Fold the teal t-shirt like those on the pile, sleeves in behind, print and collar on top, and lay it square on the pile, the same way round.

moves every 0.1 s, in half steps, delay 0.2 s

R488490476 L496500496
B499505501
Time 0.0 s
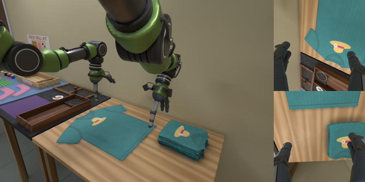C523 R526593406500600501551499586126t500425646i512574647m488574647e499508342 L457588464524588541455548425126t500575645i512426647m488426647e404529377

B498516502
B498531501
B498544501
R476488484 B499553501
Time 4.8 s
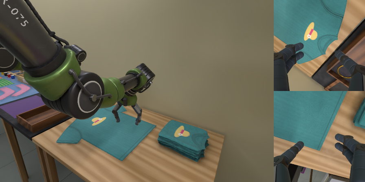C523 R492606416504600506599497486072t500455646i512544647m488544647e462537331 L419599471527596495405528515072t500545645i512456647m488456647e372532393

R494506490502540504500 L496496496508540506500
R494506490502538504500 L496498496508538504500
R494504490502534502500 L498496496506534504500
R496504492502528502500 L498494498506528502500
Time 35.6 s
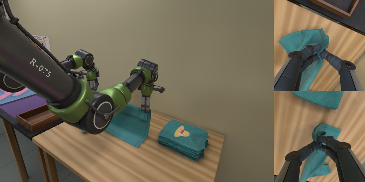C523 R514602437500600499485499401000t500493645i512505647m488504647e466552340 L435601486500600499528501596000t500509645i512497647m488496646e377551394

R490502488 L488504486500500500500 B506500500
R488504486 L486512484 B507500501
R486504486 L486512484 B508500501
R486506484 L486508484 B509500501
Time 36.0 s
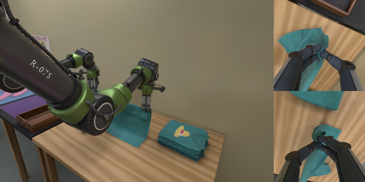C523 R514600436500600500485500401000t500493645i512505647m488504647e467553341 L436600486500600501529499596000t500509645i512497647m488496646e378551396

R488506482 L486506482 B510501501
R490506474 L490504476 B512501501
R490504470 L488500470 B514500500
R488502468 L488500468 B515499499
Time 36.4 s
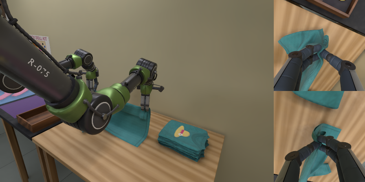C523 R513601437501600500486500401000t500493645i512505647m488504647e468554343 L434601487500600500528500596000t500509645i512497647m488496646e379552398

R486502468 L486502466 B516499499
R482502466 L482500466 B517500499
R476498464 L478500464 B518500500
R474498462 L474498462 B518500500
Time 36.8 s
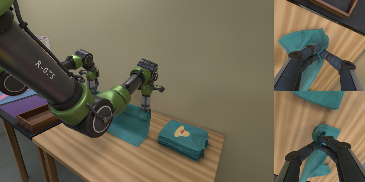C523 R514601437500600500485500401000t500493645i512505647m488504647e469557344 L435601486500600500528500596000t500509645i512497647m488496646e380555399

R474496460 L474498460 B518500500
R476498458 L476498458 B517500500
R475498456 L476498458 B517500500
R475498456 L476498458 B517500500
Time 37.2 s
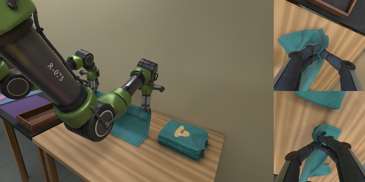C523 R514601438500600500485500401000t500493645i512505647m488504647e470561346 L435601487500600500528500596000t500509645i512497647m488496646e381559400

R476498458 L476498458 B518500500
R476500458 L476498458 B518500500
R476500460 L476500458 B518500500
R476500460 L476498460 B517500500
